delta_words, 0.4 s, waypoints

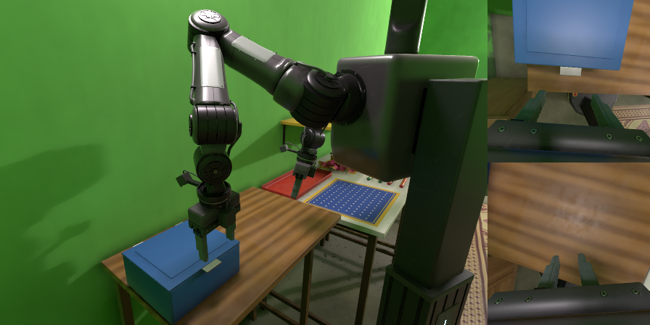R 184 418 913, -25 97 -6, 33 15 93, 30. L -61 371 534, 0 99 15, 64 -11 76, 75. Base. Camera 1372, 0 31 95, 100 1 0

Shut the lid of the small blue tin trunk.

R right 0 L right 1 up 15 near 10 tipaway 2 tipright 3 B500500500
